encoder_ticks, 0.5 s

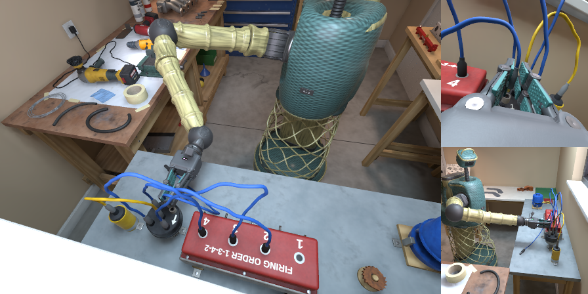R joints 113 47 55 110 -10 48 118, 932 -180 1011, 98 21 0, 21 -98 1, 13. Torso joints 503. Base. Camera 1037 104 1536, -49 -37 -79, -52 85 -8
3339,2580,2674,3295,1931,2594,3395,13,503,0,0,2048

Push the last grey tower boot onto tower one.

3339,2579,2675,3296,1933,2594,3395,0,503,0,0,2048
